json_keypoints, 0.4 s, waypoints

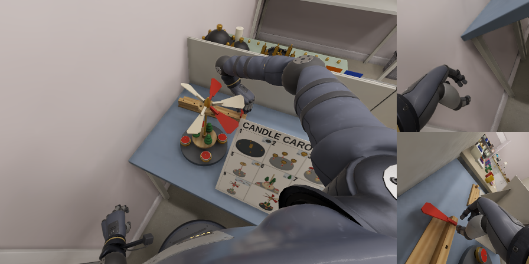R 526 -401 842, -17 8 -98, -73 -68 7, 7, tips 15 31 124, 16 62 125, 6 43 74, -10 40 66, -22 39 59. L 310 200 687, 26 2 -97, -96 -8 -26, 30, tips 15 -24 124, 23 -69 125, 7 -69 125, -10 -40 66, -21 -39 60. Base. Head -21 55. Camera 117 -26 1419, 53 -21 -82, -36 -93 0
{"right": {"points": [545.9, -409.8, 959.6, 535.6, -391.5, 840.7, 515.9, -409.8, 842.6], "thumb": [14.9, 30.9, 124.3], "index": [15.6, 62.2, 125.2], "middle": [6.4, 43.5, 74.4], "ring": [-9.8, 40.2, 66.0], "little": [-21.6, 38.9, 59.5]}, "left": {"points": [278.8, 198.0, 802.7, 285.5, 198.1, 680.3, 333.7, 202.4, 693.2], "thumb": [14.7, -23.9, 124.2], "index": [23.3, -68.9, 125.4], "middle": [6.5, -69.1, 125.3], "ring": [-10.1, -39.9, 66.0], "little": [-21.3, -38.8, 59.6]}, "base": [0.0, 0.0, 0.000], "head": [-0.372, 0.966]}

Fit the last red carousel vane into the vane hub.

{"right": {"points": [544.7, -410.3, 935.6, 534.4, -391.9, 816.7, 514.7, -410.3, 818.6], "thumb": [14.8, 30.7, 124.2], "index": [15.5, 62.6, 125.2], "middle": [6.3, 43.5, 73.9], "ring": [-9.8, 40.4, 65.9], "little": [-21.4, 39.1, 59.1]}, "left": {"thumb": [14.7, -24.1, 123.9], "index": [23.2, -69.0, 125.4], "ring": [-10.2, -39.9, 66.0], "little": [-21.0, -38.9, 59.7]}, "head": [-0.369, 0.966]}
